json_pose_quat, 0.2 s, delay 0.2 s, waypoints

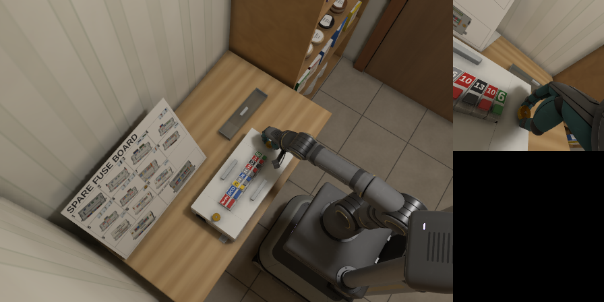R 403 -26 74, 0 0 -100, 92 -38 0, 16, tips 6 25 103, 19 52 105, 9 53 105. Base. Camera 252 487 1290, 19 -31 -93, -81 -58 3
{"arm": {"position": [0.403, -0.026, 0.074], "rotation": [0.001, -0.832, -0.555, -0.003], "gripper": 0.016, "thumb": [0.006, 0.025, 0.103], "index": [0.019, 0.052, 0.105], "middle": [0.009, 0.053, 0.105]}, "base": [0.000, 0.000, 0.000]}

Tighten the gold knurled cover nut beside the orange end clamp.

{"arm": {"position": [0.402, -0.024, 0.074], "rotation": [0.003, -0.920, -0.392, 0.000], "gripper": 0.000, "thumb": [0.024, 0.056, 0.088], "index": [0.017, 0.034, 0.097], "middle": [0.005, 0.035, 0.096]}, "base": [0.000, 0.000, 0.001]}
